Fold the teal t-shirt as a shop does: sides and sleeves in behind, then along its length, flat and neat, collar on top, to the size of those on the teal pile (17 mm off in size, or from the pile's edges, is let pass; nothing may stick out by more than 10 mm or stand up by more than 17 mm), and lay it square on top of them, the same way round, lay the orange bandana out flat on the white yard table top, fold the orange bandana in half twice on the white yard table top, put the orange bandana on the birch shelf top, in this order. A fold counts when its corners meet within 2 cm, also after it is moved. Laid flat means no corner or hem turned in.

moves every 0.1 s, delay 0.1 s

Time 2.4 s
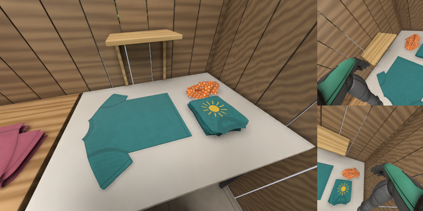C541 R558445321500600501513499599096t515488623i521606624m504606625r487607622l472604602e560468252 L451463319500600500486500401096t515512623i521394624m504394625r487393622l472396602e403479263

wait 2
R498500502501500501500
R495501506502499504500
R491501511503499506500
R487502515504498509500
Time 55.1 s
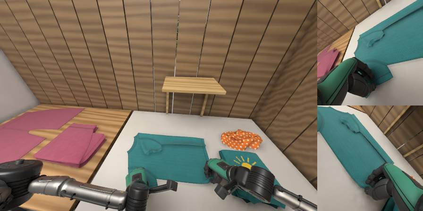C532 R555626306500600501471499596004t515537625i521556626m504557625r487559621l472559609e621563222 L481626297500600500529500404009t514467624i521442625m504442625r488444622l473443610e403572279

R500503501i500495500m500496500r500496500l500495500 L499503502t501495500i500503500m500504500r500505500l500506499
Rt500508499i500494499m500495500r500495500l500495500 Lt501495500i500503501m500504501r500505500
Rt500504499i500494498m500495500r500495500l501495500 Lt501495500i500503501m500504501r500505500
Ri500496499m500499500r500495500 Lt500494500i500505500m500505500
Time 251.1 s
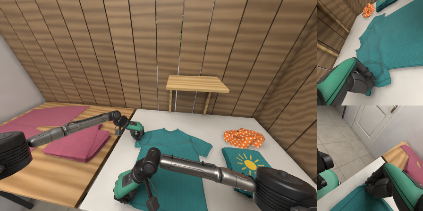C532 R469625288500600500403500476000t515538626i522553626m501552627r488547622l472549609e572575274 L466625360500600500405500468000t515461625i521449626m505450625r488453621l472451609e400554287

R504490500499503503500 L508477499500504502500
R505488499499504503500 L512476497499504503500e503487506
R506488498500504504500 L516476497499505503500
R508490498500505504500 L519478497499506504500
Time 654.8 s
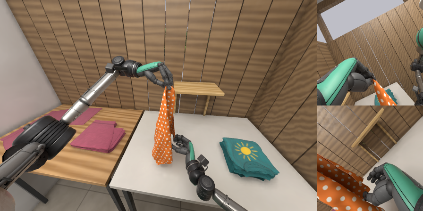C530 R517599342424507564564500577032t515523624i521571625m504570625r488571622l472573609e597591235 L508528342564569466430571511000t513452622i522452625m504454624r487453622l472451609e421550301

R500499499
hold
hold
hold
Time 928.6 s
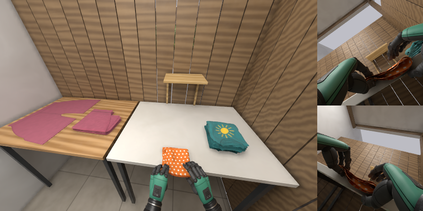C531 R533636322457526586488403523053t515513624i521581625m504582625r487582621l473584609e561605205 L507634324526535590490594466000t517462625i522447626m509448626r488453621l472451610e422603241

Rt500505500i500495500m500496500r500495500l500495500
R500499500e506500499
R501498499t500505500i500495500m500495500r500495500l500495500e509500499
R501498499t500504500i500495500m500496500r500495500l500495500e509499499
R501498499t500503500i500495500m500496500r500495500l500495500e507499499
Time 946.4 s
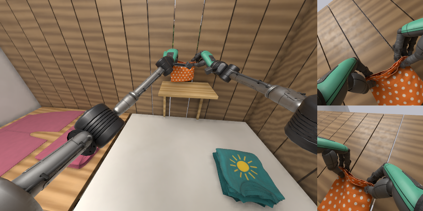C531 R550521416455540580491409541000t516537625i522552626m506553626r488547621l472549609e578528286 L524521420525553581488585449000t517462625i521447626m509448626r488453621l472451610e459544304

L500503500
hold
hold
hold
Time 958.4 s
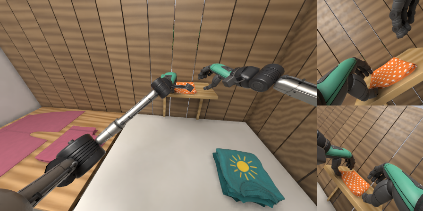C531 R552535370475574562472433569041t515519625i521575625m504575625r488574621l472577609e617535255 L519548390523572565485569429042t514483625i521426625m504426625r488425622l472423609e440568298

L497501490
L496500491499502501500t500503500
L496499490499505502500t500503500
L495498491499506502500
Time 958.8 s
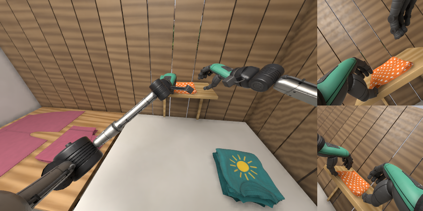C531 R552535370475574562472433569041t515519625i521575625m504575625r488574621l472577609e617535255 L518548386523573565484568429042t515482625i521426625m504426625r488425622l472423609e438569297

L493496491499506502500t500499500
L492495492499506501500t500497500
L491495492499506501500
L491493493499506501500e483493501
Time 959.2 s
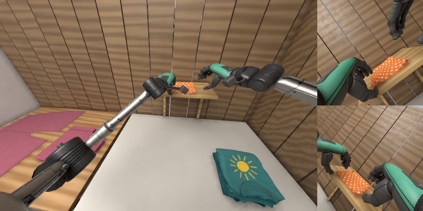C531 R552535370475574562472433569041t515519625i521575625m504575625r488574621l472577609e617535255 L515547382526574562477567429043t515483625i521426625m504426625r488425622l472423609e432569296

L489490494499506502500
L487487495499506502500
L485486496499506501500
L486486497499505501500
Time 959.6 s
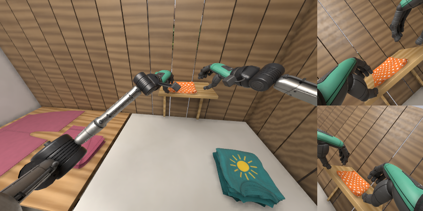C531 R552535370475574562472433569041t515519625i521575625m504575625r488574621l472577609e617535255 L511543380529575559469566431041t515482625i521426625m504426625r488425622l472423609e426565296

L487487498499505501500
L490489498499506502500
L491491499499506502500
L492492499499506501500
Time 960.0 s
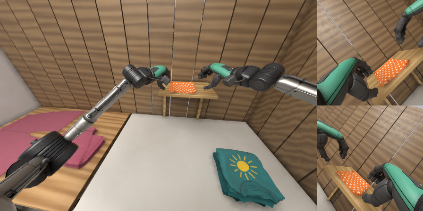C531 R552535370475574562472433569041t515519625i521575625m504575625r488574621l472577609e617535255 L506538378532577555463564433041t515482625i521426625m504426625r488425622l472423609e420562296

L493492500499506501500
L494494500499506501500
L496495500499505501500
L498497499499503501500
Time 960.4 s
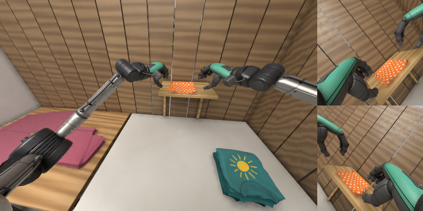C531 R552535370475574562472433569041t515519625i521575625m504575625r488574621l472577609e617535255 L504535378535578552456563436041t515482625i521426625m504426625r488425622l472423609e417559296

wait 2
L500500500
hold
Lt500505500i500495500m500495500r500494500l500495500
L500501501499499501500t500510500i500489500m500489500r500489500l500489500
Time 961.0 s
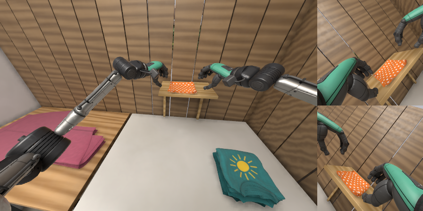C531 R552535370475574562472433569041t515519625i521575625m504575625r488574621l472577609e617535255 L503535378536579550454562436041t515482625i521426625m504426625r488425622l472423609e417558296

L501503502498499502500t500513500i500486500m500486500r500486500l501489500
L501504503498498503500l501494500
L501506503497497504500
L501506504496496505500l500498499
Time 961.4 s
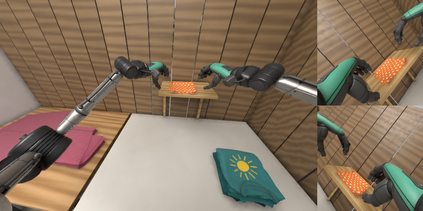C531 R552535370475574562472433569041t515519625i521575625m504575625r488574621l472577609e617535255 L503536379534581549453559434066t515493625i521412626m504412626r488412622l473411609e418557297

L502507505496496506500
L503508505495495506500
L502509505495495506500l499497499
L503508505495495506500
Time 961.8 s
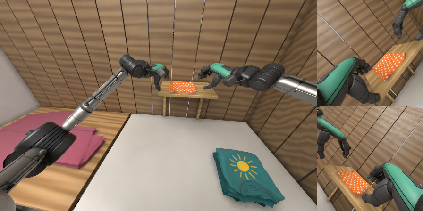C531 R552535370475574562472433569041t515519625i521575625m504575625r488574621l472577609e617535255 L504539381525586545453551428070t515495625i521411625m504411626r488410622l473412609e421555299

L502509505495495507500
L503508504495495507500
L502508504495495507500
L503508504495495506500
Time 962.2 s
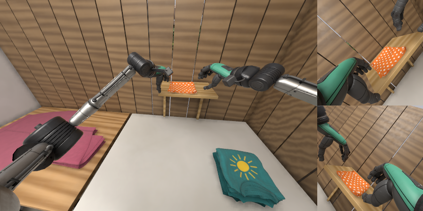C531 R552535370475574562472433569041t515519625i521575625m504575625r488574621l472577609e617535255 L504543382513591540454542421070t515495625i521411625m504411626r488410622l473411609e426552302

L502508504495495506500
L503508503495495506500
L502508503496496506500
L502508502497497505500
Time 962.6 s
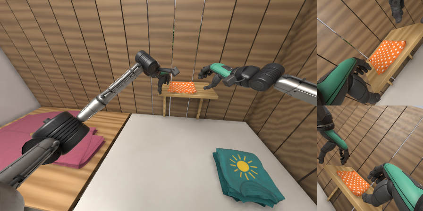C531 R552535370475574562472433569041t515519625i521575625m504575625r488574621l472577609e617535255 L505547384503594534457532416070t515495625i521411625m504411626r488410622l473411609e431549304

L501508502498497504500
L502507501
L502507501499498502500
L502506501499499502500
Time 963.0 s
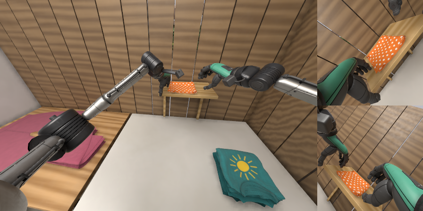C531 R552535370475574562472433569041t515519625i521575625m504575625r488574621l472577609e617535255 L505550385496595531459526413070t515495625i521411625m504411626r488410622l473411609e434548304

L501504501499499502500
L501502500499499501500
L500501500
hold
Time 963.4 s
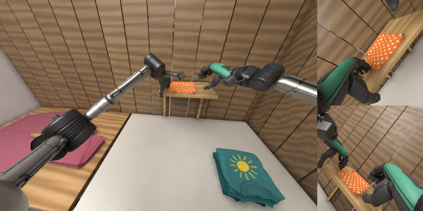C531 R552535370475574562472433569041t515519625i521575625m504575625r488574621l472577609e617535255 L506552385494596529459524412070t515495625i521411625m504411626r488410622l473411609e436548305

hold
hold
L500499499500499500500t500499500i500502500m500503500r500502500l500501500
L500497499t500493500i500508500m500508500r500508500l500507500
L500495499499498499500t500490500i500512500m500512500r500512500l499509500
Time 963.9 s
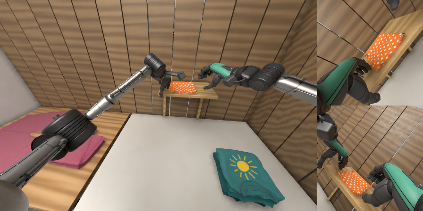C531 R552535370475574562472433569041t515519625i521575625m504575625r488574621l472577609e617535255 L506552385494596529460524411068t515495625i521412625m504412626r488412622l473413610e436548305

L500494500498497498500t500490500i500512500m500512500r500512500l499507499
L501494500498497497500t500490500i500512500m500512500r500512500l499508499
L501493500498496497500t500491500i500512500m500513500r500512500l500510500
L501492500498494495500t500490500i500506500m500506500r500506500l500506500
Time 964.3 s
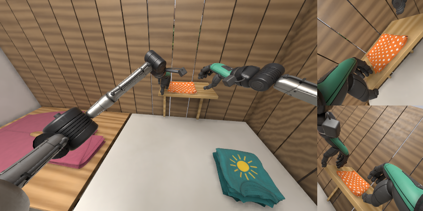C531 R552535370475574562472433569041t515519625i521575625m504575625r488574621l472577609e617535255 L506550385495596526464523410040t515483625i521427626m504427626r488427622l472424609e437547305

L502491500497491493500t500491500i500505500m500505500r500505500l500505500
L504492501497489492500t501491498i500506499m500504499l500503500
L505492502497488491500t500498500i500502500m500502500
L506492503497487491500t500494498i500503499m500502499
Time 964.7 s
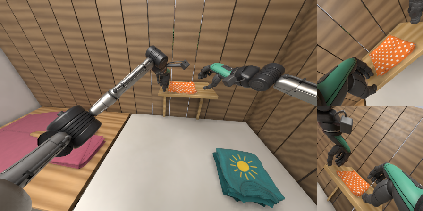C531 R552535370475574562472433569041t515519625i521575625m504575625r488574621l472577609e617535255 L508547385502598522478522405021t515471624i521436625m504435625r488434622l472431609e440545305

L506493504496487491500t500501500i500499500m500499500
L507495503496487491500i500499500
L506497503497488491500t500502501e509493501
L506498503499488491500e506497500
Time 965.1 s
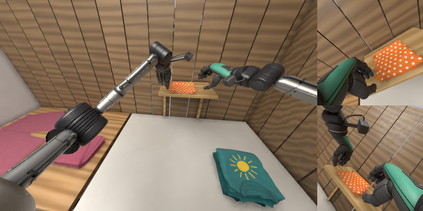C531 R552535370475574562472433569041t515519625i521575625m504575625r488574621l472577609e617535255 L510545386511598518499518402021t515471624i521435625m504435625r488434622l472432609e446543306

L506500503500488491500
L506503503501488491500
L506503503501489491500
L507503503502489490500
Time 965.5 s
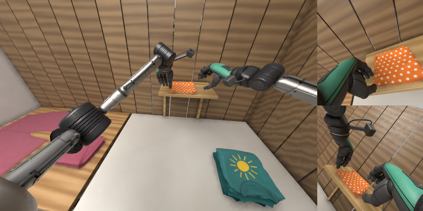C531 R552535370475574562472433569041t515519625i521575625m504575625r488574621l472577609e617535255 L513545388520596520517517403022t515472624i521435625m504435625r488434622l472432609e448543306

L507503502501489490500
L505503502501489491500
L503504501501489492500
L501504500501491493500
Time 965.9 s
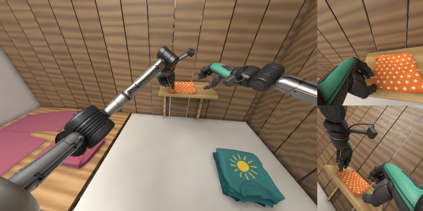C531 R552535370475574562472433569041t515519625i521575625m504575625r488574621l472577609e617535255 L516546389529592526534515407022t515471624i521435625m504435625r488434622l472432609e451546305

L501504499501494495500
L499503500
L500504500500498499500
hold
